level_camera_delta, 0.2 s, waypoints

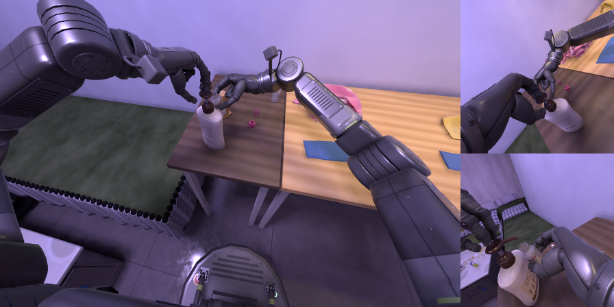R -45 313 430, -73 55 -39, -53 -11 84, 29, tips 15 24 124, 23 67 126, 5 67 125, -10 43 56, -22 42 51. L -86 231 357, 19 95 24, -59 31 -75, 27, tips 15 -25 124, 24 -68 125, 6 -68 126, -10 -40 66, -21 -39 60. Base. Camera 459, -2 81 58, 100 3 0

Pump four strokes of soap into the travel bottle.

R500500500500502501487t503530490i498481494m500487495r500499500l500500500 L499529500500501499501t500500500i500500501m500499499r500500500l500500500 B500500500
